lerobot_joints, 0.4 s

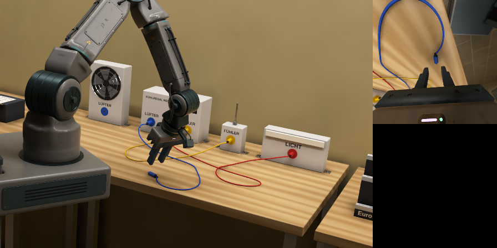R joints -27 42 -38 130 71 53 -166, 423 58 58, -6 43 -90, -99 -13 1, 32. Torso joints 544. Base. Camera -555 -1428 684, 56 78 -27, 82 -56 9
{"j1.pos": -27.2, "j2.pos": 41.8, "j3.pos": -38.4, "j4.pos": 129.5, "j5.pos": 71.4, "j6.pos": 53.3, "j7.pos": -166.2, "grip.pos": 29, "t1.pos": 543.9, "forward.pos": 0.0, "left.pos": 0.0, "turn_left.pos": 0.0}

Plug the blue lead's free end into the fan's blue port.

{"j1.pos": -24.7, "j2.pos": 45.9, "j3.pos": -35.0, "j4.pos": 129.4, "j5.pos": 76.1, "j6.pos": 51.6, "j7.pos": -171.0, "grip.pos": 29, "t1.pos": 543.9, "forward.pos": 0.1, "left.pos": 0.0, "turn_left.pos": 0.0}
